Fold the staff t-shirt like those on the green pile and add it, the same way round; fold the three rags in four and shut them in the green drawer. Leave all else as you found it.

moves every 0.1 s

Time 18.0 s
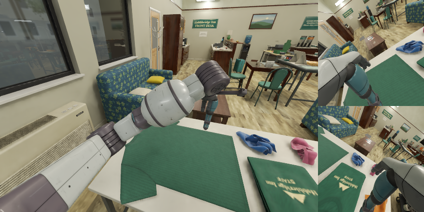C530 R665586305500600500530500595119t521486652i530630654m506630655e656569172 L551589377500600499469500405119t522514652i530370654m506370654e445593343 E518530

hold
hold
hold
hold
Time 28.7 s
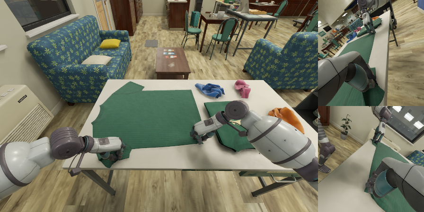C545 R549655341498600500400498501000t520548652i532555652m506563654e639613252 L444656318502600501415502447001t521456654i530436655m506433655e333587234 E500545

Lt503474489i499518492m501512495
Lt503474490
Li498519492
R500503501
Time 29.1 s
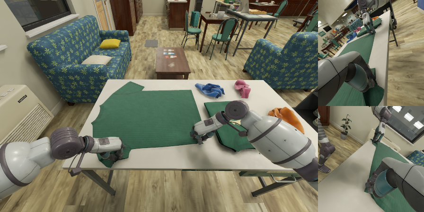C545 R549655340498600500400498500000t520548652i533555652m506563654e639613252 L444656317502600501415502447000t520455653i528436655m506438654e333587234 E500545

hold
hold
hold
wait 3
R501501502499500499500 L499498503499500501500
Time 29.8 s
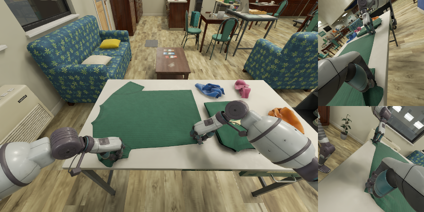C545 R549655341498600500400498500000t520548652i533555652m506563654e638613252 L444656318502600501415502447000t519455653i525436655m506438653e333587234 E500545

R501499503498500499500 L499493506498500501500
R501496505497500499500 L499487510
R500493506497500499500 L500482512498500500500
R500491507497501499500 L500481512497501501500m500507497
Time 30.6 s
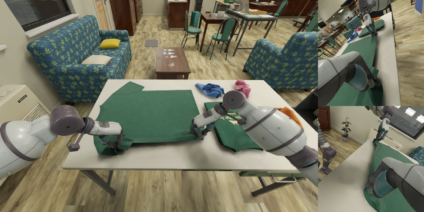C545 R549649345500600490400500501000t520548652i533555652m506563654e635612261 L443642328500600494414497448000t519455653i525436655m506439653e336589244 E500545

R500493509495500500500 L500484517496502500500
R500493509495500500500 L500485518496502500500
R500493509495500500500 L500485518496502500500
R501494510495500500500 L500486518496502500500
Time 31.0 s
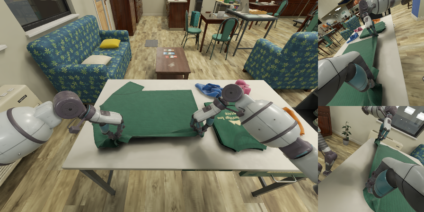C545 R550646349500598483400500501000t520548652i533555652m506563654e632612267 L443635335500599488413494451000t519455653i525436655m506439653e339592252 E500545

R500495509495500500500 L500487519496502500500
R500494510495500500500 L500487520496502500500
R501494510495500499500 L500487520496502500500
R500495511496501500500 L501488520497502500500
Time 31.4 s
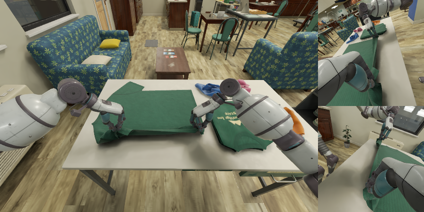C545 R550643353500597475400500501000t520548652i533555652m506563654e629611273 L443630343500598482411491455000t519455653i525436655m506439653e344594261 E500545

R500496510496501500500 L500489520497502500500
R500496510496500500500 L500490520496502500500
R500495511496500500500 L500490521496502500500
R500497510496500500500 L501492520497502500500
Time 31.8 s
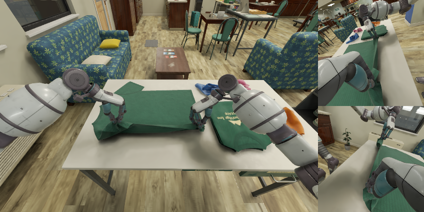C545 R549642357500595469400500501000t520548652i533555652m506563654e625611278 L444625352500597476410489458000t519455653i525436655m506439653e349595271 E500545

R501497509496500499500 L501493517498502500500
R500498507 L500495512498501500500
R500498504499500500500 L500496509499501500500
R500500501499500500500
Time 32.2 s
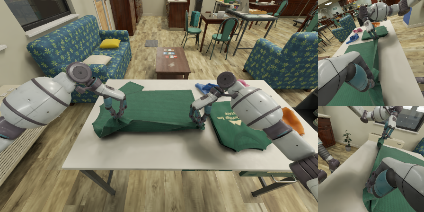C545 R550641359500594466400500501000t520548652i533555652m506563654e623610282 L444623357500597474409489460000t519455653i525436655m506439653e353595277 E500545

L500500501
L500500500
hold
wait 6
R500500503498500500500 L500502506498501499500
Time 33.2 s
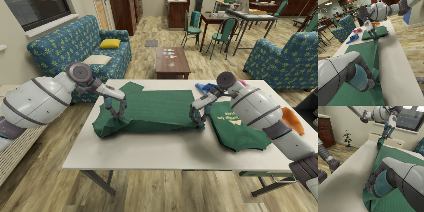C545 R550641360500594466400501501000t520548652i533555652m506563654e623610283 L444623357499597474409489460000t519455653i525436655m506439653e353595277 E500545

R501501506496500500500 L500504512496502499500
R501503510494500500500 L501506518495503499500
R501503512493500500500 L501508522494504499500
R500503512493500500500 L501510523494505498500
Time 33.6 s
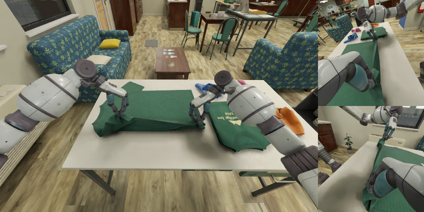C545 R550642363500590457400500501000t520548652i533555652m506563654e619609287 L444626364500594466407488466000t519455653i525436655m506440653e359597284 E500545

R501503511493500500500 L501510523494505498500
R501504510493500500500e489494515 L501511523494505499500
R501505510493500500500e491490516 L501512522494505499500
R501505511492500500500e491489516 L501514521494505499500
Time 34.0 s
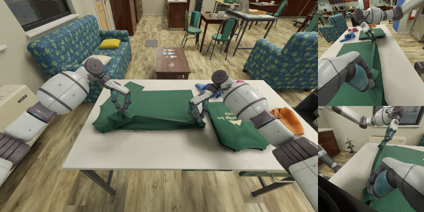C545 R550643367500585447400500501000t520548652i533555652m506563654e614607294 L444631374500590457404488474000t519455653i525436655m506440653e369598294 E500545

R500506510492500500500e489491517 L501515521493505498500
R500506510493500500500e489491516 L501515521493505498500
R501506510493500500500e488490516 L501515520494505498500
R501507509493500500500e487491516 L501516519494505498500
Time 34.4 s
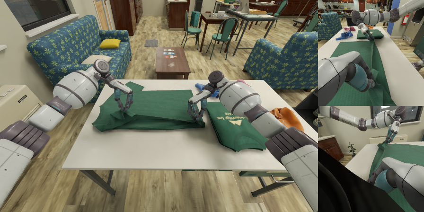C545 R550646371499578438400500501000t520548652i533555652m506563654e609603301 L444638382500585448402489482000t519455653i525436655m506440653e381598304 E500545

R501509508493500500500e486492515 L501518518494505497500
R500509508493500499500e485492516 L501519517494505497500
R500509508493500499500e484492516 L501519516494505498500
R500508507494500500500e484492514 L501517514495504498500
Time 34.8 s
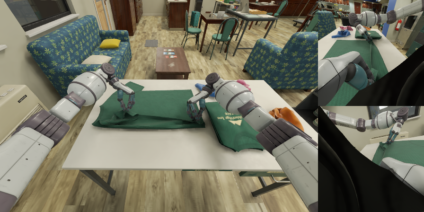C545 R550649374499571430400500501000t520548652i533555652m506563654e602600307 L445645389500580439401493490000t519455653i525436655m506440654e396595314 E500545

R501507506495500500500e485493512 L501515512495503498500
R501505504496500500500e488495509 L501511508497503499500
R500505502 L501509505498503500500
R500502501499500499500
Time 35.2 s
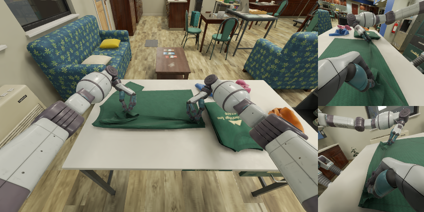C545 R550651376499567426400500501000t520548652i533555652m506563654e597598312 L445650392500576435400495494000t519455653i525436655m506440654e408591321 E500545

hold
L500500500
R500500500
hold
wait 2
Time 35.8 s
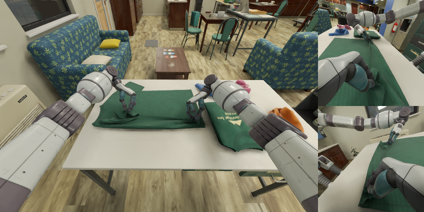C545 R550651376500567426400500501000t520547652i533555652m506563654e596598312 L445650392499576436400494494000t519455653i525436655m506440654e409591321 E500545

hold
R500498498 L500495496501499500500
R500496497501500501500 L500490491502499500500
R500494495502500501500 L499485485503498501500
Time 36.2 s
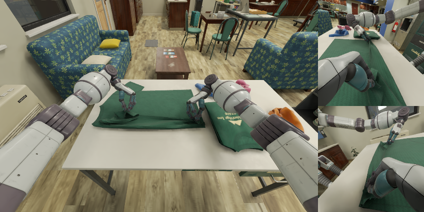C545 R550650375499568426400500501000t520547652i533555652m506563654e598598311 L445647389499578437400494493000t519455653i525436655m506440653e404593318 E500545

R499493493503500500500 L499482481503498501500
R499492492504500500500 L499481479503498501500
R499493492503500500500 L500481479503497501500e467506479
R500493492503500500500 L500482479503497501500
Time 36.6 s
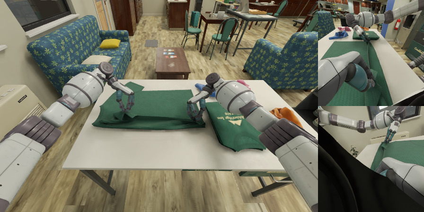C545 R550647372500571430400500500000t520547652i533555652m506563654e604599307 L445639381499581442401491489000t519455653i525436655m506440653e389597309 E500545

R499494492503500500500 L499482479503497501500
R500493492503501501500 L499483478503498501500
R499494491502501501500 L499482478503498501500
R500494490502500500500 L499484477503498500500
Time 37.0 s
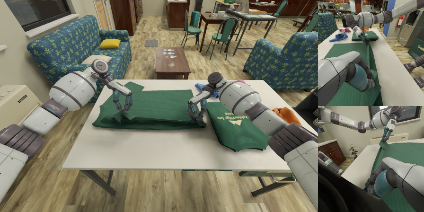C545 R550645368499574433400500501000t520548652i533555652m506563654e610600303 L445632372499585447401490486000t519455653i525436655m506440653e378598301 E500545

R499494489502500500500 L499484478503498500500
R499494489503500500500 L499486477502499500500
R499495489 L499485478502499500500
R499496490502500500500 L499488479502499500500
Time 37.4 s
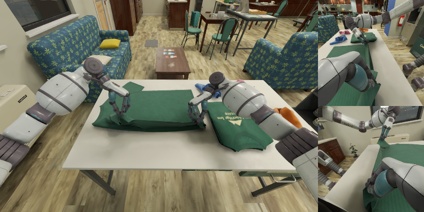C545 R549643364500577436400500501000t520548652i533555652m506563654e615600298 L444626362499587451402490484000t519455653i525436655m506440653e369599293 E500545

R500497493502500500500 L499491484502499500500e485496488
R500500500500500501500 L499503498499501499500
R500505506498500501500e495498506 L499514512495502498500
R501508511497500500500 L501522519494502498500
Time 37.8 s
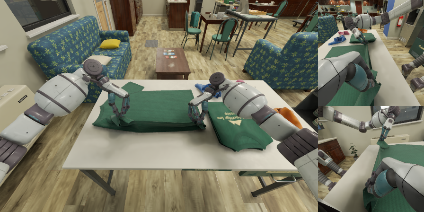C545 R549643364499577436400499501000t520548652i533555652m506563654e616600298 L444628363500586448401491485000t519455653i525436655m506440653e368599292 E500545

R501508512497500500500 L501522521495502499500
R500507510498500500500 L500520519496502499500
R500507508498500500500 L500520517497502499500
R501507509498500500500 L501521517497502499500
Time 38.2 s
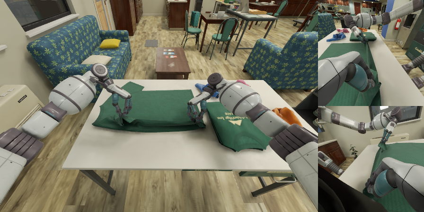C545 R549646368499575433400499501000t520548652i533555652m506563654e611600302 L444636369501582443401493488000t519455653i525436655m506440653e377600298 E500545

R501508509498500499500 L501522518496503500500
R500508510498500499500 L500521519496503499500
R500509509498500500500 L500521518497502499500
R501508507498500500500 L500519515497502499500
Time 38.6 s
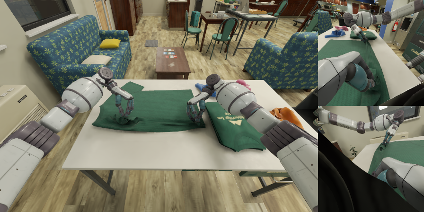C545 R550650372499572430400499501000t520548652i533555652m506563654e605600305 L444646378500578438400494492000t519455653i525436655m506440653e387601306 E500545

R500507505 L501516513498502500500
R501505504499500500500 L500512510499501500500
R500504503 L500509507499501500500
hold
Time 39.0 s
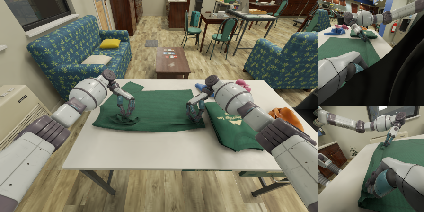C545 R550651373498571429400499501000t520548652i533555652m506563654e601600308 L444651381500576435400495494000t519455653i525436655m506440653e395599311 E500545

hold
hold
hold
L500501500
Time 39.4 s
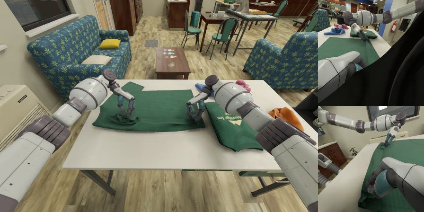C545 R550651373499571429400499501000t520548652i533555652m506563654e601600308 L444651382499577436400495494000t519455653i525436655m506440653e396599311 E500545

hold
hold
hold
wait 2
R500501501 L500501502
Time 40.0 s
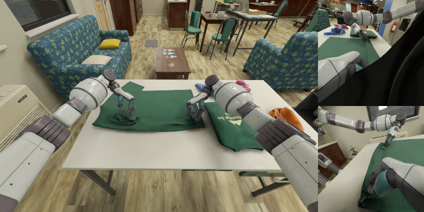C545 R550651373499571429400499501000t520548652i533555652m506563654e601600308 L444651382499577436400494494000t519455653i525436655m506440653e396599311 E500545

R500501502 L500502505
R500501503 L500502506
R501502503 L500502505
R501502503 L500501505
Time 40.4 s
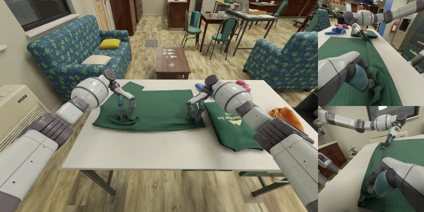C545 R550652375499571429400499501000t520548652i533555652m506563654e600599309 L444652384500576436400495494000t519455653i525436655m506440653e398598313 E500545

R500501502 L500501505
hold
R500501501
hold
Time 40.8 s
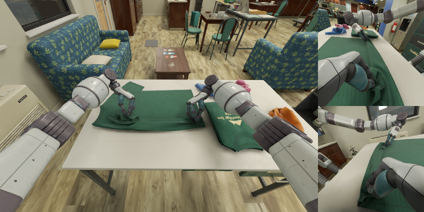C545 R550652375499571429400499501000t520548652i533555652m506563654e599599309 L444652385499577436400495494000t519455653i525436655m506440654e400597314 E500545

hold
hold
Ri496492496m501493496
R500500500t503513495i496499499m500500498 Lt504483494i503512495m500499499
Rt501495500i498514503m500512500 Lt503503499i503493500m500488500
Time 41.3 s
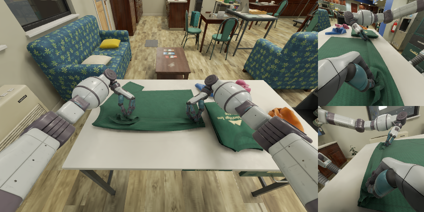C545 R550652375499571429400499501000t521548652i532558653m506564654e599599310 L444652385499577436400494494000t519455653i526436655m506439654e399598314 E500545

Rt501481502i499525502m500525501 Lt502518500i503478500m500474501
Rt502477502i501528501m500523500 Lt501523501i503474500
Rt501480501i499519500m500517500 Lt500519501m500486501
Rt500491499i499513499m500507500 Lt500508500m500491500
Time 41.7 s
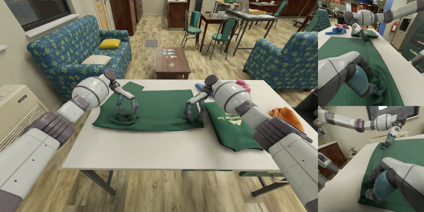C545 R550652375499571429400499501038t522528654i531585655m506588654e599599309 L444652385499577436400494494040t521474653i530411655m506415655e399598314 E500545

Rt500497500i499506500 Li500498500
hold
Ri500501500
Lt500499500
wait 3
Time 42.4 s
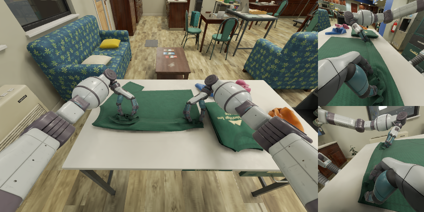C545 R550652375499571429400499501045t521525654i530590654m506591654e599599309 L444652385499577436400494494045t522475653i530409655m506409654e399598314 E500545

R500493503502500499500 L500493504503498501500
R500484506505501499500 L499485507505497502500
R499475509509501498500 L498476509508496503500e479491495
R500471510512502497500e522487495 L498472509511494504500e474492491
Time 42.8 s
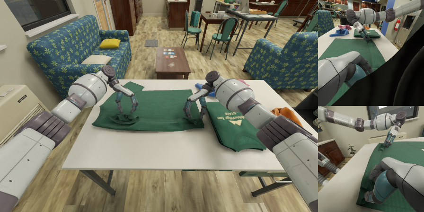C545 R550646377500576435400501502045t521525654i530590654m506591654e603597309 L444646387499581441401492490045t522475653i530409655m506409654e395595313 E500545

R500470508514504497500e527487490 L497471506512492504500e469495485
R501473505514507497500 L497474502512490503500
R501478502513508498500 L496478499511489503500
R502478503512508498500 L496478499511489503500
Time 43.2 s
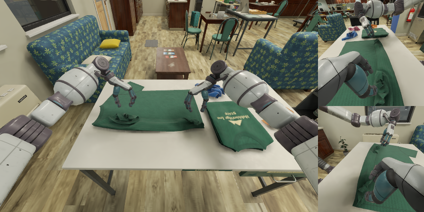C545 R550635381499587451401505511045t522525654i530591654m506591654e614592304 L443636390501590456404489475045t522475653i530409655m506409654e382594306 E500545

R503478502513508497500 L496478500511489503500
R503480502513508497500 L496482499511489503500
R504482500513507498500 L495483498511489503500
R504484500513507498500 L495484499510489503500
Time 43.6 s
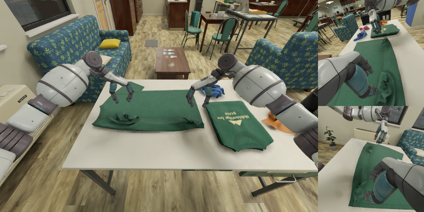C545 R551627383499595469403506523045t522525654i530591655m506591654e625590296 L441627390502596472410489458045t522475653i530409655m506409654e370593298 E500545

R505487500512507497500 L496488499509490503500
R504491499510506498500 L496491499509491503500
R503495499507504499500e514495488 L497494499507494502500
R503497499505503499500 L497496499504496501500
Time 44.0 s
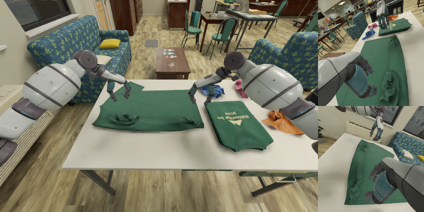C545 R553623383500599483406505533045t522525654i530591655m506591654e632588290 L439623390500599484417492446045t522475653i530409655m506409654e364593292 E500545

hold
L499500500501499500500
hold
hold
